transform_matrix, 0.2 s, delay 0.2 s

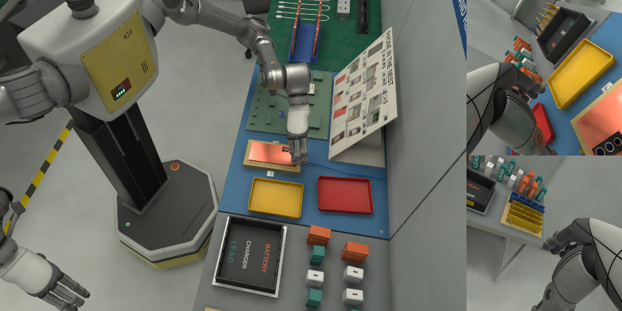R 335 -516 1058, 0 1 -100, 100 0 0, 104, tips 9 -10 133, 25 112 135, 7 113 135, -11 113 131. L 599 187 914, 29 0 -96, -33 94 -10, 104, tips 9 10 133, 25 -112 135, 6 -113 135, -11 -113 131. Base. Camera 817 -468 1860, -34 45 -82, 85 53 -6
right matrix: -0.004 1.000 -0.003 0.335 1.000 0.004 0.006 -0.516 0.006 -0.003 -1.000 1.058; gripper: 0.104; thumb: 0.009 -0.010 0.133; index: 0.025 0.112 0.135; middle: 0.007 0.113 0.135; ring: -0.011 0.113 0.131
left matrix: -0.898 -0.333 0.289 0.599 -0.348 0.938 0.002 0.187 -0.271 -0.099 -0.957 0.914; gripper: 0.104; thumb: 0.009 0.010 0.133; index: 0.025 -0.112 0.135; middle: 0.006 -0.113 0.135; ring: -0.011 -0.113 0.131
base: 0.000 0.000 0.000

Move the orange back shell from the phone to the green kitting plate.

right matrix: -0.004 1.000 -0.003 0.335 1.000 0.004 0.005 -0.516 0.005 -0.003 -1.000 1.058
left matrix: -0.936 -0.350 0.037 0.539 -0.351 0.936 -0.015 0.201 -0.029 -0.027 -0.999 0.899
